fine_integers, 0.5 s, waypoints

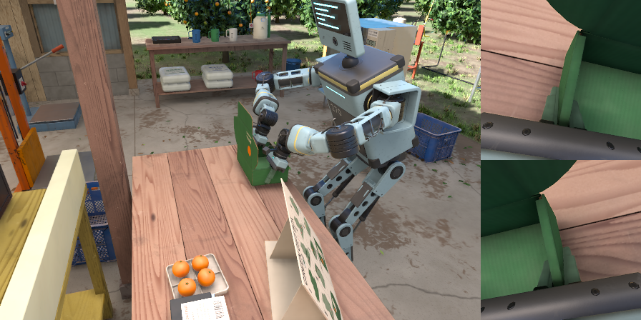R 521 -111 37, 42 0 -91, 0 -100 1, 9. L 514 134 37, 43 1 -91, 1 -100 -1, 9. Base. Camera 952 1327 835, -22 -85 -48, -97 25 0
52084,-11112,3662,30613,94,6814,926,51391,13376,3720,-30569,-136,-6824,922,0,0,0

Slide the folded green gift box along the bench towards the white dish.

52122,-11093,3619,30545,-19,6891,686,51369,13354,3669,-30571,-210,-6706,651,11574,1206,0
